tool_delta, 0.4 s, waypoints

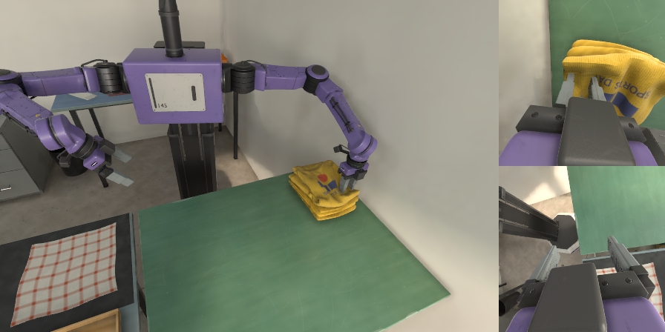R -360 533 603, 50 82 29, 37 11 -92, 94. L 409 703 725, 3 100 2, -93 3 -36, 30. Base. Camera 789, 2 64 77, 100 -4 0

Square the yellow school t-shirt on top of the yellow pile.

R500501500 L514499501500500500500 B500500500
